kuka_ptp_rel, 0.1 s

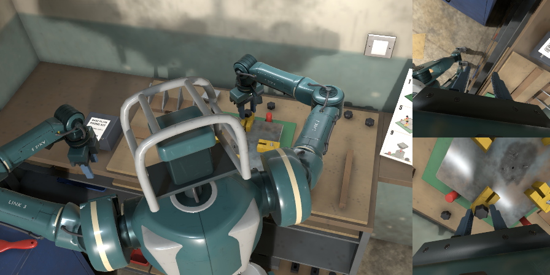R joints 84 42 -90 78 -94 85 -166, 546 -260 105, 0 0 -100, -38 93 0, 38. L joints 130 63 -123 123 -73 84 128, 366 265 221, 0 0 -100, 96 -27 0, 48. Torso joints 489. Base. Camera -535 24 1280, 65 -8 -76, -22 -97 -9

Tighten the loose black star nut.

R: PTP_REL {A1 -0.09, A2 -0.02, A3 0.15, A4 -0.02, A5 -0.09, A6 0.09, A7 5.62}
